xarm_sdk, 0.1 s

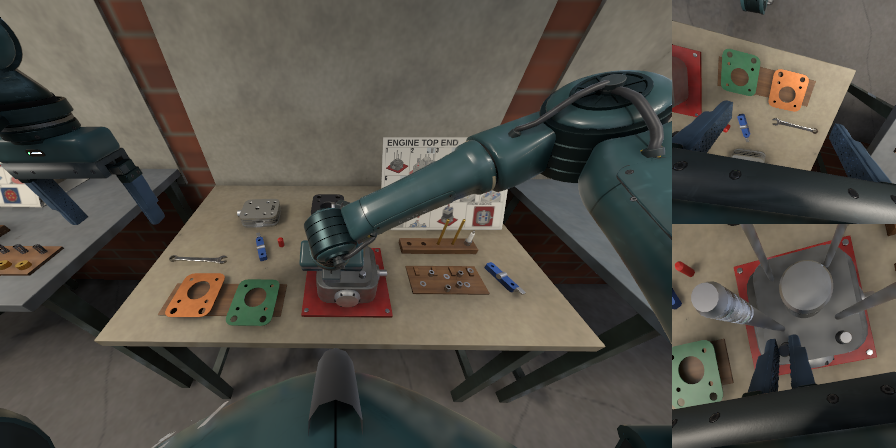R 427 6 124, 44 -1 -90, -1 -100 0, 13. L 376 332 317, 0 -1 -100, 0 100 -1, 110. Base. Head 0 41. Camera 114 0 528, 75 0 -66, 0 -100 0
right.set_servo_cartesian([426.6, 6.4, 124.5, 179.9, -25.8, -0.7])
right.set_gripper_position(97)
left.set_servo_cartesian([376.3, 332.0, 316.5, -179.6, -0.2, -179.9])
left.set_gripper_position(850)
base.move(0.0, 0.0, 0.0)
head.move(-0.1, 41.2)

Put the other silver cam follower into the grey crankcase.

right.set_servo_cartesian([426.6, 6.4, 121.5, 179.8, -25.9, -0.8])
right.set_gripper_position(3)
left.set_servo_cartesian([376.2, 331.9, 316.6, -179.6, -0.2, -179.9])
base.move(-0.1, -0.1, 0.0)
